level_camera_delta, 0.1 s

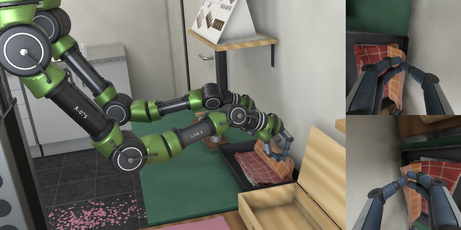R 310 584 1042, 47 88 8, -86 48 -15, 0, tips 0 -1 142, 12 15 145, -12 14 145. L 264 585 1244, 48 87 8, 86 -49 16, 0, tips 0 3 144, 12 -11 143, -12 -7 147. Base. Camera 695, -4 37 93, 100 10 0

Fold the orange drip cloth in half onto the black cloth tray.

R490505498t500507496i500494498m500492497 L490505499500500500500t500489494i500502499m500514493 B500500500
